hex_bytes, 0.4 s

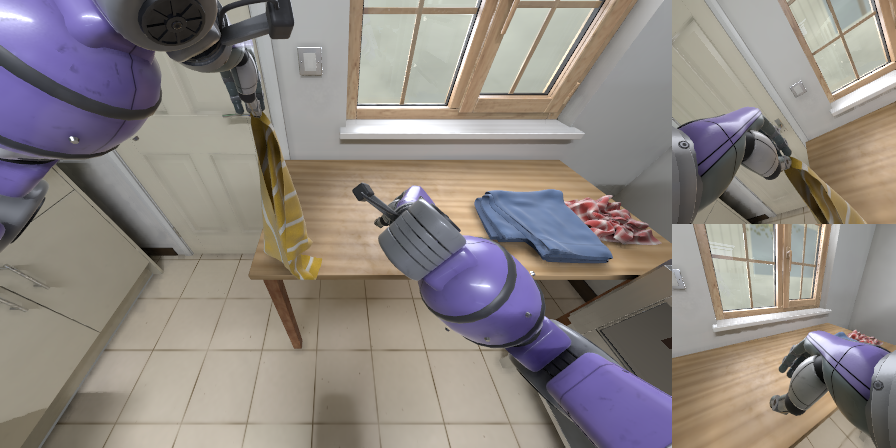R 108 320 341, -26 81 53, 73 -19 66, 37, tips 15 21 124, 21 73 126, 4 73 125, -13 73 122. L -127 128 382, -1 93 37, 17 36 -92, 0, tips 14 -44 122, 20 -58 125, 4 -55 125, -12 -51 121. Base. Head 0 46. Camera 1367, 0 72 70, 100 0 0

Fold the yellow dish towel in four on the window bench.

7F57E081F7D080B8919B98008008008008008008008008008008008008117E67FE8027F67E6FFF800800800800800800800800800800800800800800800800800
